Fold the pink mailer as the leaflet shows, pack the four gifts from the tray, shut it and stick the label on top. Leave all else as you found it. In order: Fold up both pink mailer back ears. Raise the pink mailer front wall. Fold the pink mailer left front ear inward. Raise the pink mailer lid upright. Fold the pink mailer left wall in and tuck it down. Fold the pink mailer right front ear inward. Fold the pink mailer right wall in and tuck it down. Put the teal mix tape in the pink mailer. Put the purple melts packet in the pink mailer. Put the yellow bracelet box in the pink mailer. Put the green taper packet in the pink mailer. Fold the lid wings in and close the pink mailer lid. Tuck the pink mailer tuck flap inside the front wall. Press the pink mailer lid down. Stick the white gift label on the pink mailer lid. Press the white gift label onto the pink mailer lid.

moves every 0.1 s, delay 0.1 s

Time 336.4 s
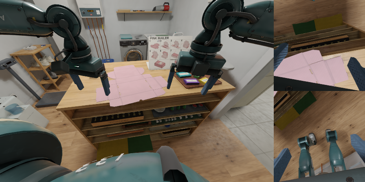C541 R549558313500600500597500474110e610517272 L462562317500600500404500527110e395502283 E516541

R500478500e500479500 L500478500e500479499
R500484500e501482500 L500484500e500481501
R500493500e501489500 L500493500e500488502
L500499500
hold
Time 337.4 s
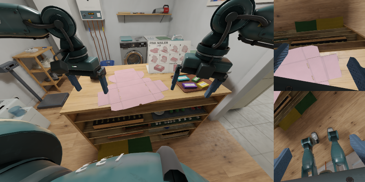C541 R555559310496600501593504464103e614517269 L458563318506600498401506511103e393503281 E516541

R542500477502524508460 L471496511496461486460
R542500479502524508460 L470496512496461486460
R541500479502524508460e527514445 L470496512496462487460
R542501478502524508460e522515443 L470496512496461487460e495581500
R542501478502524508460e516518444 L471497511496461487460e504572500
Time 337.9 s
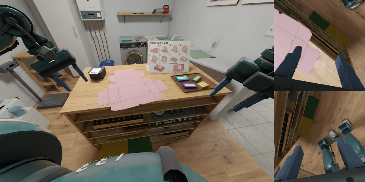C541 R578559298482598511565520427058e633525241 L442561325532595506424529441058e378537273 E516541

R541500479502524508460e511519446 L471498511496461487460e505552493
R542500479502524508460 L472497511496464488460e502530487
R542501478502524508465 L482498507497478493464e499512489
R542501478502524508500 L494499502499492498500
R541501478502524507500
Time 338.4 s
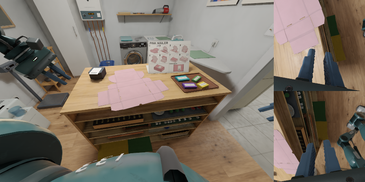C541 R601559287475593525521531407013e639536211 L429560329542588521475534409013e379561269 E516541

R541501479502524507500
R541500479502523508500
R539501480502522507500
R524501487501514504500
hold
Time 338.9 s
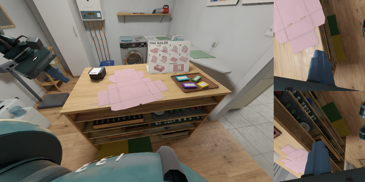C541 R622560276476588540476535409000e633545189 L429559329542588522475534409000e379561269 E516541

hold
hold
L500500500 B501500501
B507499508
B519498522
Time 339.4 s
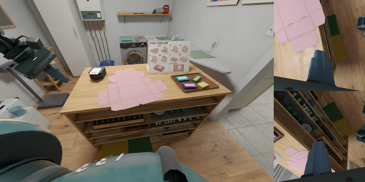C541 R623560275476588540475534410000e633545187 L429559329542588522474534410000e379561270 E516541

B532497538
B543496552
B552495562
B557495567
B557496568
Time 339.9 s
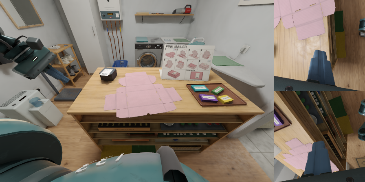C541 R623560276476588540475534410000e631545181 L429559329542588522475534410000e379561270 E516541

B555496566
B550496560
B542496550
B530497537
B517499521
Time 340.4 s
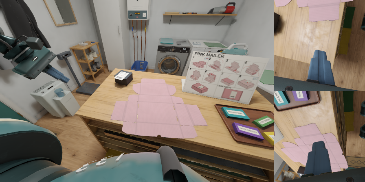C541 R623560275476589540475534409000e632545183 L429560329542588521475534409000e379561269 E516541

hold
hold
hold
hold
hold
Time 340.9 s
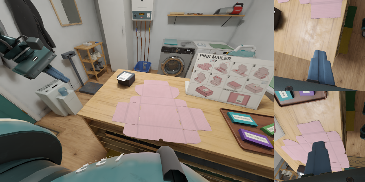C541 R623560275476588540475534409000e633545187 L429560329542588522475534410000e379561269 E516541

hold
hold
E495500
E476498
E453496
E438495
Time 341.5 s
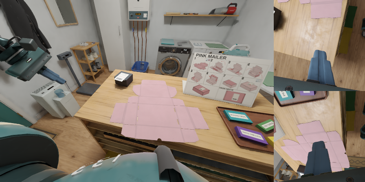C541 R618560285473588538483534408000e636546198 L421560322540588525482534408000e376561258 E511541

E445496
hold
hold
hold
hold
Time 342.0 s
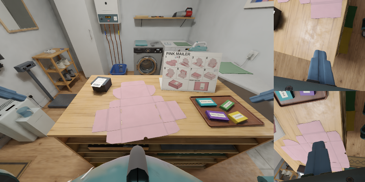C540 R605560306466588532501534406000e639546223 L404560304534588532500534406000e372562233 E500540

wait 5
L501502501500500499500
L502503503499500498500
L503504504498499497500e501504504
L504505504498499497500e502507506
L505506505498500496500e502507506
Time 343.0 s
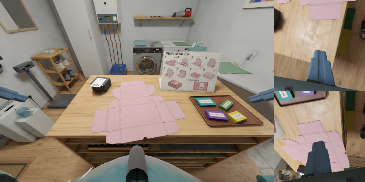C540 R605560306466588532501534406000e639546223 L405561305536588531502533405000e373562234 E500540

L507508507498500495500e502507506
L509509508498500494500e503508507
L510509509497500494500e503508509
L512509510497500494500e504508512
L514510511496500494500e504509513
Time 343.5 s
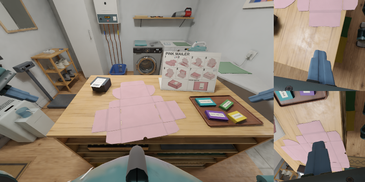C540 R605560306466588532501534406000e639546223 L410566310546585526505527404000e374567239 E500540

L517510512496500494500e505508515
L519510513495501493500e505508515
L521510513495501494500e506507518
L524511514495502494500e507507520
L526510515495503495500
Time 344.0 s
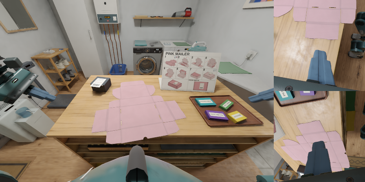C540 R605560306466588532501534406000e639546223 L419571316555582519506519402000e377570246 E500540

L528509514495503496500
L530508514494503497500e508501524
L531508513494503498500e508497524
L531508513494503499500e509496525
L532507512494504500500e510494526
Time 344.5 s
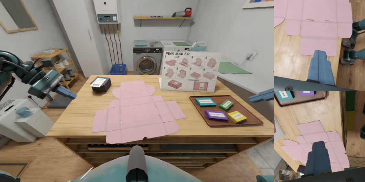C540 R605560306466588532501534406000e639546223 L435577324561579506501507400000e381571260 E500540

L532507511494504502500e510491526
L531507509495503503500e510489525
L529507508495503505500e510487524
L527507508495503506500e511483525
L524507508496502508500e511481523
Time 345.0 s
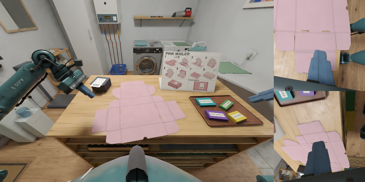C540 R605560306466588532501534406000e639546223 L453581330557582493494496400000e387566275 E500540

L521508507497501509500e511480521
L517508507498501510500e510477519
L512507507498500511500e510476517
L508507507499499511500e510476515
L504507508500498512500e510475513
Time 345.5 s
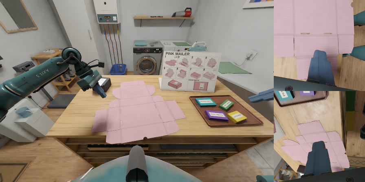C540 R605560306466588532501534406000e639546223 L463585334541590486492488401000e393554286 E500540

L501506509500498512500e510472512
L497504509501497512500e509473510
L493503509501496512500e509475507
L491502510502496512500e509475506
L488501510503496512500e508476504
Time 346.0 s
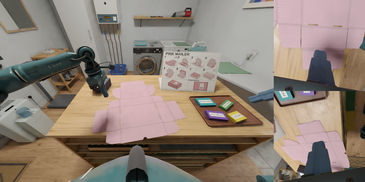C540 R605560306466588532501534406000e639546223 L463588339519597488500488401000e399540292 E500540

L487499510503495511500e508476503
L486498510502495510500e508478502
L486497510503496509500e507480501
L486496508503496508500e504484499
L487496507502496507500e504486499
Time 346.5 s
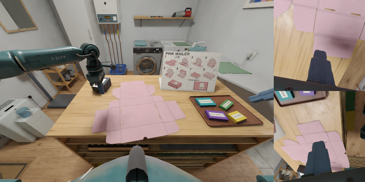C540 R605560306466588532501534406000e639546223 L455587345500600494510494401000e403527294 E500540

L488496506502497506500e504487499
L490497505502497505500e503490499
L492497504502498504500e502493499
L495498503501499502500e502494499
L497499502501499501500
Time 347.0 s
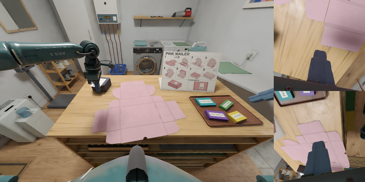C540 R605560306466588532501534406000e639546223 L449585348489599498517500401000e405521293 E500540

hold
hold
R498501503 L500503500
R489509516498499497500 L501518500
R479518529496499493500 L501534500499500500500
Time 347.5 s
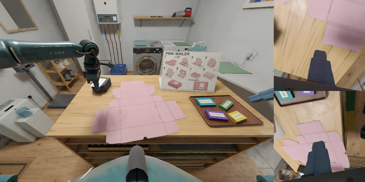C540 R605560306466588532501534406000e639546224 L448585348488599498518500402000e405520293 E500540

R474521536495499491500 L501541503
R473521537495499492500 L501540504
R474520536495499492500 L502537505
R474521536495498492500 L503535506
R474521536496498492500e484488551 L503535507
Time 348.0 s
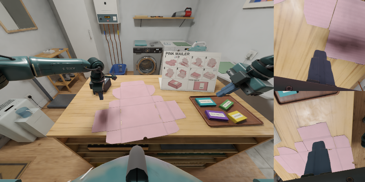C540 R592571324479595523507524403000e638538249 L449605350488599497518499402000e407530297 E500540

R474520536496499492500e480490550 L503532507
R475519536496499492500 L502519504
R474521536496499492500 L501506501
R474521535496499491500
R474521535495498491500
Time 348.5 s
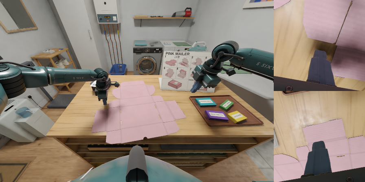C540 R577582344493599513513514402000e625534277 L451618352488599497517499402000e410537300 E500540

R474521536496498492500
R475523535496499492500
R478525531496499493500
R480529527497499494500
R485534521499499496500
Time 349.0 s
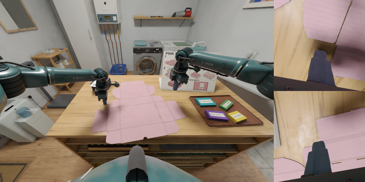C540 R563595363508600504517502401000e602537300 L451618352488599497517500402000e410537300 E500540

R489537515500499498500
R493540510 L500500500
R495539507500500500500 L500501500
R497528504 L500505500
R499516501 L500509500
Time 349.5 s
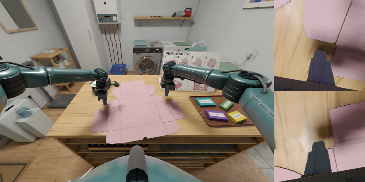C540 R557616371512599502518500402000e587547306 L450618352488599497517500402000e410537300 E500540

R500511500 L500511500
R500510500 L500511500
R500506500 L500507500
R500502500
hold
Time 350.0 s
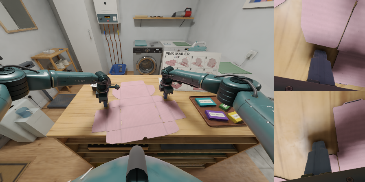C540 R557622371512599502518500402000e586551307 L450623352488599497517500402000e411539301 E500540

hold
L500504500
L500506500
L500507500
hold
hold
R500505500
R500508500
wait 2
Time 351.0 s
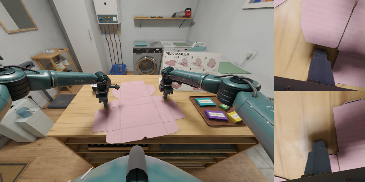C540 R557622372512599503518501402000e586551307 L450623353488599498517500402000e411539301 E500540

R494506500 L505505502
R488504499 L509504503
R485504499 L512505503
R488505497500500501500 L511505504500501499500
R494506490500504501500 L508506508500505499500
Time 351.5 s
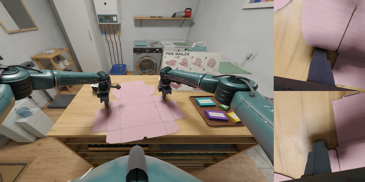C540 R554622371513599503517500401000e584551308 L452623353487599497518500402000e413540302 E500540

R500506481499509501500 L506507513500510499500
R500506475499510501500e520496493 L505507515501511499500
R499506476499510501500e517496494 L504507515501510499500
R497506484498506501500 L504507510500507499500
hold
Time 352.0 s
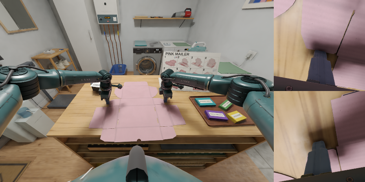C540 R555622362513599502501502400000e592549305 L453623359486599499502499400000e416541304 E500540

R496506495
hold
hold
R501503498 L498503501
R506498498 L493498501
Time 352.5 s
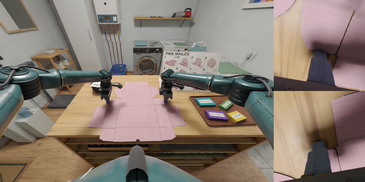C540 R555622361513599501501501400000e593548305 L453623359487599499501499400000e417541304 E500540

R508486499 L491486500e493489497
R505476501 L495477499
R502489502500499500500 L496489498500499500500
R502509503 L495509498
R502516502 L497516500500499500500
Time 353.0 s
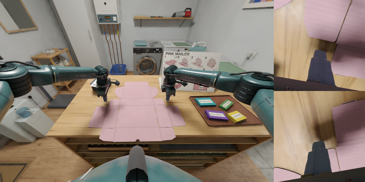C540 R558617361513599501502500400000e595545303 L449618358487599499502500400000e414537302 E500540

R501511500 L499512500
R500508500 L500508500
R500509500 L500508500
R500506500500499500500 L500506500
R500504500
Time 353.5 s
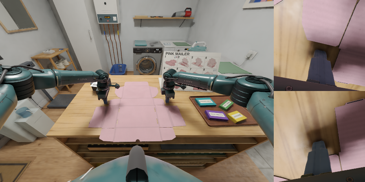C540 R558622362513599501502500400000e594549304 L449623359487599500502500400000e414540302 E500540

hold
hold
R495503500 L507503501
R491502500 L513502501
R486502500500500501500 L517502501
R486501500 L514501501
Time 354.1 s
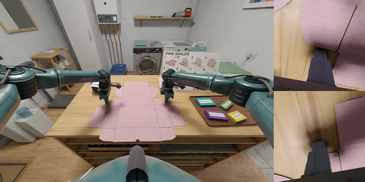C540 R556622362513599501502500400000e593548304 L451623359487599499502500400000e415540303 E500540

R489497499 L510497500
R490491499500500502500 L508492500500501497500
R489485500500500507500 L510485500500501492500
R487483500500499512500 L513482500501500487500
R482482499500499518500 L517481500501501482500
